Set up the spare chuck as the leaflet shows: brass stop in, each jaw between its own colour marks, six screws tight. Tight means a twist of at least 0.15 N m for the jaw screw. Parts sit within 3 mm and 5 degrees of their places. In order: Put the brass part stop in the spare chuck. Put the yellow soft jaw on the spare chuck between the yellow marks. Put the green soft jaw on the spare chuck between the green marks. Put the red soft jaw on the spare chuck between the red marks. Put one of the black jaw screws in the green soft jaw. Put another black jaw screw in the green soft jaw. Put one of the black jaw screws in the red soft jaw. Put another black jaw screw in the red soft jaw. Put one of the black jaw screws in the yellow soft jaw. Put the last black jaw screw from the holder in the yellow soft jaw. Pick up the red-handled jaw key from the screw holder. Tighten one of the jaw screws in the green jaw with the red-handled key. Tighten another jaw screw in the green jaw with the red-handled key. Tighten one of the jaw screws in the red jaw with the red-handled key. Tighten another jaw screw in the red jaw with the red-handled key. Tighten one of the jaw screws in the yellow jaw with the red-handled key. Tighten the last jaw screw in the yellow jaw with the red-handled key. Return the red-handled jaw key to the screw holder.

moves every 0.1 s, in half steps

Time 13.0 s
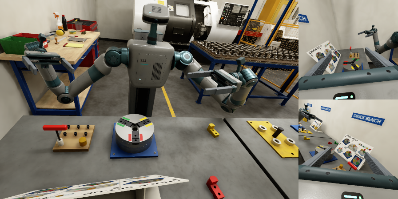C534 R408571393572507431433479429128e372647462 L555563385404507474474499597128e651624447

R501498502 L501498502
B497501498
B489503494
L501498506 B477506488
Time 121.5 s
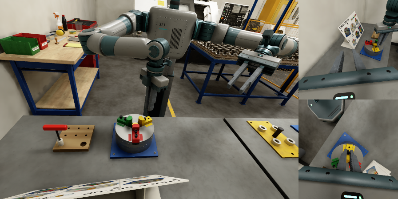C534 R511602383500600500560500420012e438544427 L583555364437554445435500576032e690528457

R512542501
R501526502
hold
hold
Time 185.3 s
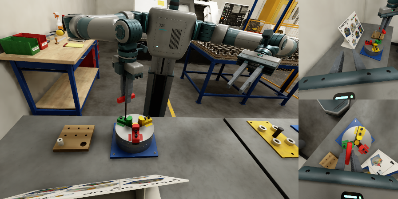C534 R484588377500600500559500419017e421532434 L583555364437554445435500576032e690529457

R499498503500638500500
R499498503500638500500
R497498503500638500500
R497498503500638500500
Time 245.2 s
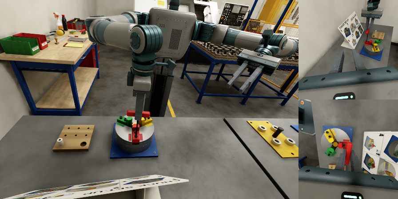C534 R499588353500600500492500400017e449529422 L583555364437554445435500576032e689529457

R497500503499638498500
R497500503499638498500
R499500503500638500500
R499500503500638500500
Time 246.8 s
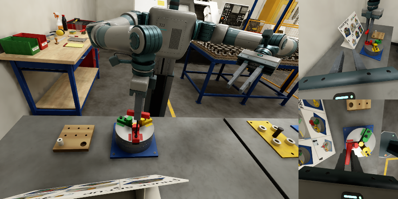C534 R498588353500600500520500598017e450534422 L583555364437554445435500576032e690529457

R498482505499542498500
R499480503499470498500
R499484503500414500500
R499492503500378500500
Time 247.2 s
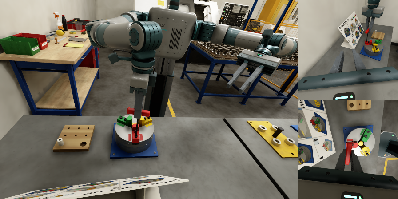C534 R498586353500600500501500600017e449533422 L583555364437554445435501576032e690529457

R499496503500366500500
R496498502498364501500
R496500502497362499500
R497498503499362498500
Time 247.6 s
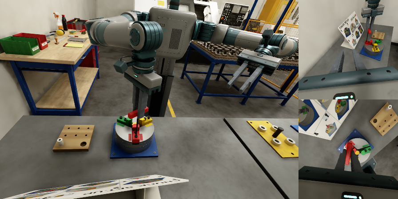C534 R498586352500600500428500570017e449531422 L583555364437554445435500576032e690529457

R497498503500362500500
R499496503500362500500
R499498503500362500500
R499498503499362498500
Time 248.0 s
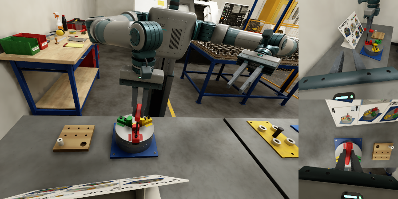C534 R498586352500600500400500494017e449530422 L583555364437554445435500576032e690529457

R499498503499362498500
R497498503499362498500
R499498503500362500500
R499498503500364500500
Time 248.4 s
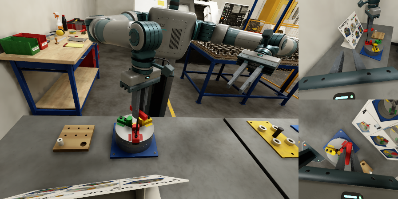C534 R498586352500600500436500423017e449529422 L583555364437554445435500576032e690529457

R500498504500364500500
R500498504499362498500
R497498503499362498500
R497498503499362498500
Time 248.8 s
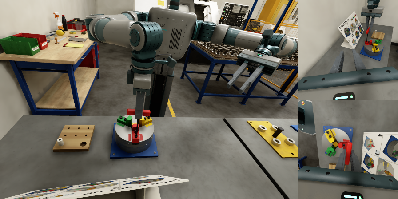C534 R499586352501600500513500401017e449528422 L583555364437554445435500576032e690529457

R497498503498362501500
R497498503498362501500
R497496503500362500500
R498496505500362500500
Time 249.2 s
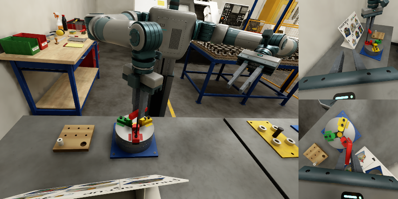C534 R498586353500600500582500442017e448527422 L583555364437554445435500576032e690529457

R500498504500362500500
R498498505500362500500
R497498503500370500500
R497498503500408500500
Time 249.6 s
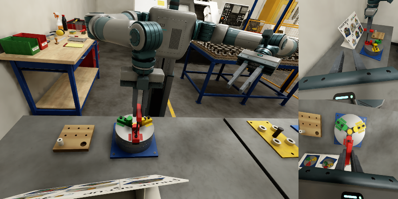C534 R499586353500600500598500518017e448526422 L583555364437554445435500576032e690529457

R497498503498452501500
R499498503
R499498503500496500500
hold
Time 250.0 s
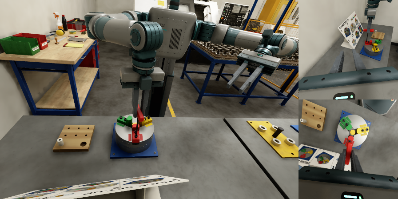C534 R499586353500600500595500530017e448526422 L583555364437554445435500576032e690529457

R497498503
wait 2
R497500503
R497504503497500499500
R497508503
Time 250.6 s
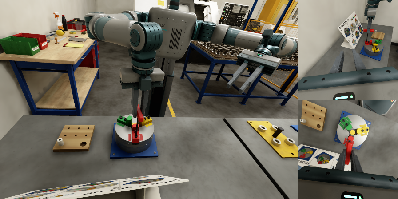C534 R498586353500600500595500530017e448527422 L583555364437554445435500576032e690529457

R497510503497508499500
R497508503500546500500e509514496
R499504503500590500500e511514495
R498500501500622500500
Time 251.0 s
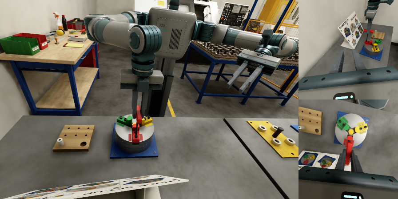C534 R498588353500600500600500508017e448528422 L583555364437554445435500576032e690529457

R498500501499634498500
R498500501499638498500
R497500503499638498500
R498500501499638498500
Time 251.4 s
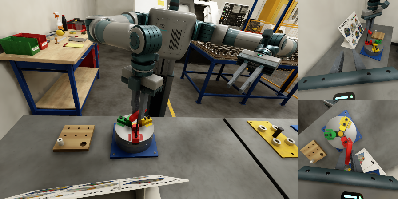C534 R498588353500600500575500434017e448529422 L583555364437554445435500576032e689529457

R498500501500638500500
R498500501500638500500
R499500503498638501500
R497500503498638501500
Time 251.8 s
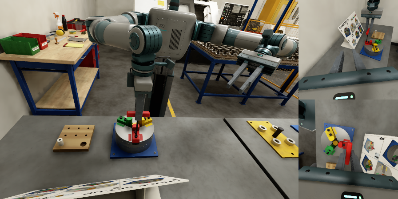C534 R498588353500600500512500401017e449530422 L583555364437554445435500576032e689529457

R497500503497640499500
R496500502499640498500
R496500502499638498500e509514496
R496500502500638500500
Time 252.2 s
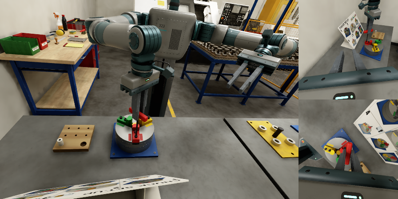C534 R498588353501600500427500431017e448531422 L583555364437554445435500576032e689529457

R497500503500638500500
R497500503500638500500
R497500503500638500500
R497500503500638500500
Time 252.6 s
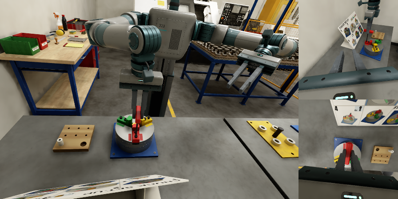C534 R498588353501600500400501506017e448532422 L583555364437554445435500576032e689529457

R499500503500638500500
R499500503500638500500
R499500503500638500500
R499500503500640500500
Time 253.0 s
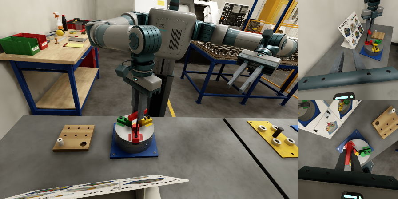C534 R498588353500600500437500578017e449534422 L583555364437554445435500576032e689529457

R497500503500640500500e514516496
R497500503500638500500
R497498503499630498500
R497490503499592498500
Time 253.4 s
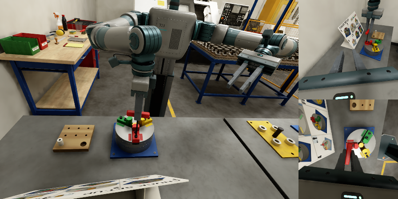C534 R498588353500600500514500599017e449536422 L583555364437554445435500576032e689529457

R499482503500542500500
R499480503500470500500
R499482503498414501500
R497494503498378501500
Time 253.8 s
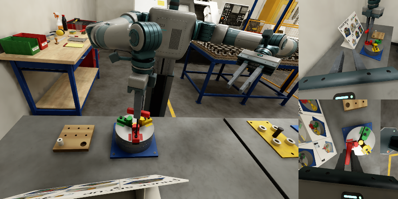C534 R498586353500600500513500599017e449535422 L583555364437554445435500576032e690529457

R496498502498366501500
R496498502500364500500
R499498503500362500500
R499498503500362500500
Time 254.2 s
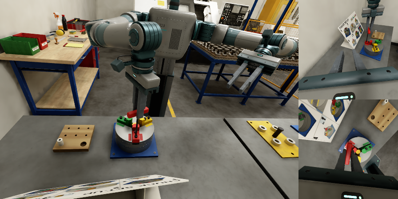C534 R498586353500600500437500578017e449533422 L583555364437554445435500576032e690529457

R499498503498362501500
R499498503498362501500
R499498503500362500500
R499498503500362500500
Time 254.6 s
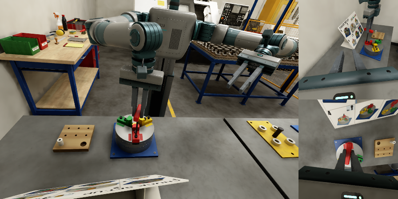C534 R498586353500600499400500507017e449531422 L583555364437554445435500576032e690529457

R499496503500362500500
R497498503500362500500
R497498503500362500500
R497498503500362500500
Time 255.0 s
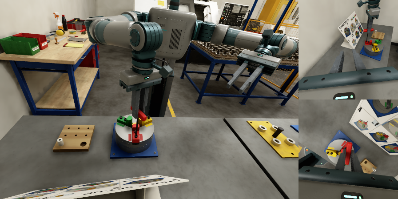C534 R498586352500600500427500431017e449530422 L583555364437554445435500576032e690529457

R499498503500362500500
R500498504500362500500
R500498504500362500500
R500498504500362500500
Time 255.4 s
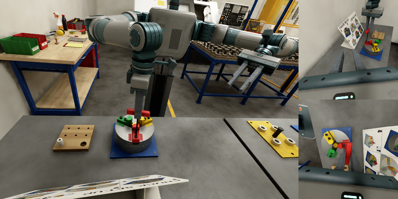C534 R498586353500600500501500400017e448529422 L583555364437554445435500576032e690529457

R497498503500362500500
R497498503500364500500
R497498503500364500500
R497496503500362500500
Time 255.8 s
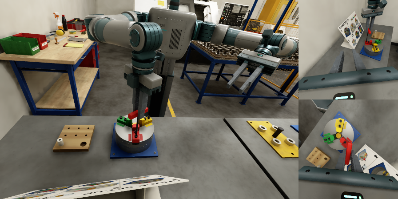C534 R498586353500600500574500433017e448528422 L583555364437554445435500576032e690529457

R497496503500362500500
R497498503498362501500
R497498503498370501500
R497498503498408501500
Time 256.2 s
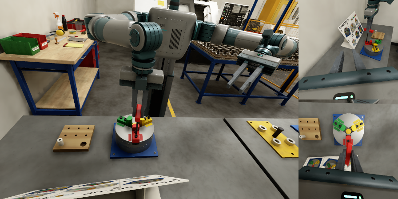C534 R498586353500600500600500508017e448527422 L583555364437554445435500576032e690529457

R497498503500452500500
R497498503500484500500
hold
hold
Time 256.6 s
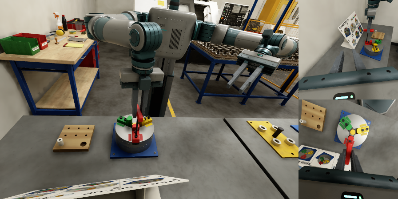C534 R498586353500600500596500529017e448527422 L583555364437554445435500576032e690529457

R500500504
R500504504
R500508504
R499512503502506499500
R499508503502544499500
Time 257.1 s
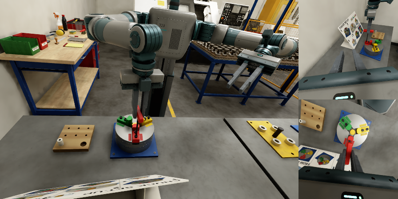C534 R498588353500600500596500528017e448528422 L583555364437554445435500576032e690529457

R499504503500588500500
R499498503500620500500
R499498503499632498500e506514499
R499498503499634498500
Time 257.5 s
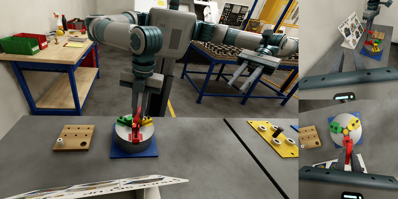C534 R498589353500600500595500469017e448529422 L583555364437554445435500576032e690529457

R499498503499636498500
R499498503499636498500
R499498503499636498500
R499498503499636498500
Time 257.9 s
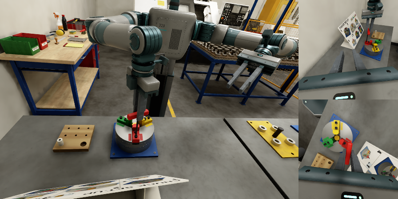C534 R498589353500600500552500414017e449530422 L583555364437554445435500576032e690529457

R499498503499636498500
R499498503499636498500
R499498503499636498500
R497498503499634498500
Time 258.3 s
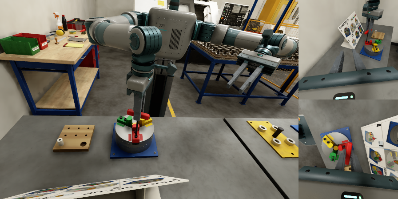C534 R498589353500600500473500404017e448531422 L583555364437554445435500576032e690529457

R497498503499634498500
R497498503500636500500
R499498503502636499500
R499498503502636499500
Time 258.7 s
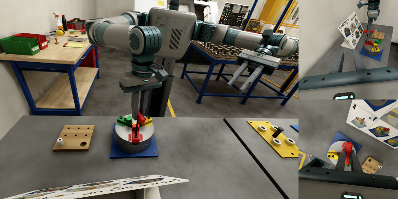C534 R498589353500600500408500462017e448532422 L583555364437554445435500576032e690529457

R499498503500636500500
R498498505500636500500e510516498
R498498505500636500500
R498498505499636498500
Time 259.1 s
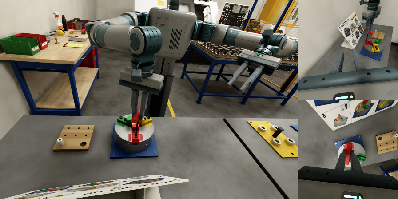C534 R498589353500600500405500531017e449534422 L583555364437554445435500576032e690529457

R497498503500636500500
R499498503502636499500
R499498503502636499500
R500498504500636500500
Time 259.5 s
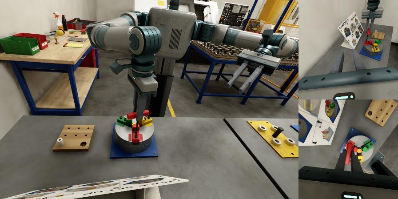C534 R498589353500600500467500594017e450535422 L583555364437554445435500576032e690529457

R500498504500628500500
R498498505499590498500
R497498503499548498500
hold
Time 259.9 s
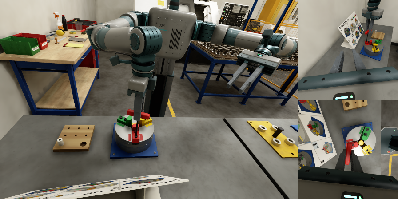C534 R498589353500600500524500597017e449536422 L583555364437554445435500576032e690529457

hold
R499498503500504500500
hold
R499498503500504500500
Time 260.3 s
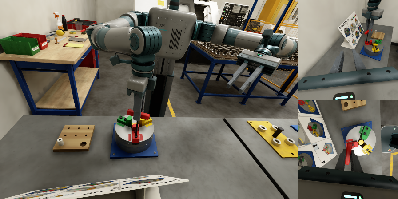C534 R498589353500600500526500597017e450536422 L583555364437554445435500576032e690529457

hold
R499498503500500500500
R499498503500490500500
R497494503499476498500
R498476505499468498500
